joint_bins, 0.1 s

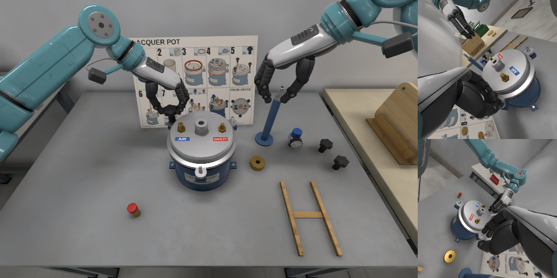R joints 86 40 -49 99 98 -88 -23, 502 -143 1033, 0 0 -100, 18 98 0, 18, tips 15 30 124, 21 63 125, 4 63 125. L joints 83 29 -58 80 94 -81 -41, 562 102 947, -1 0 -100, -8 100 0, 28, tips 16 -25 124, 21 -69 125, 4 -67 126. Torso joints 233. Base. Head 0 50. Camera 176 0 1282, 64 0 -77, 0 -100 0

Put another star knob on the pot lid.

127 130 128 128 128 128 127 50 128 127 128 128 129 128 128 130 128 128 128 128 128 128 128 128 35 128 128 128 128 128 128 128 128 128 128 128 128 128 128 128
